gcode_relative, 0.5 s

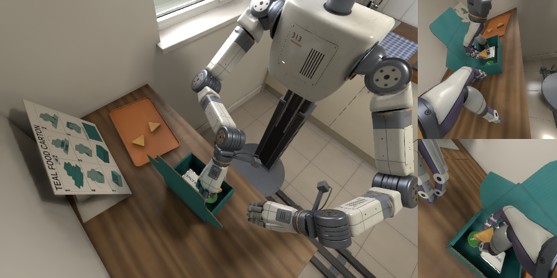R 573 68 993, 0 1 -100, 96 29 0, 38, tips 15 15 124, 21 59 126, 4 78 125, -13 63 122, -28 64 109. L 495 248 1019, -15 -9 -98, -49 87 0, 96, tips 15 12 123, 21 -105 124, 4 -106 125, -12 -107 122, -27 -103 103. Base. Camera 779 218 1724, -39 -37 -84, -74 68 4

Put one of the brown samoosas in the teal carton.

T1 G91 G1 X-1.4 Y-3.2 Z-46.5 A0.0 B0.0 C0.0 S23.6
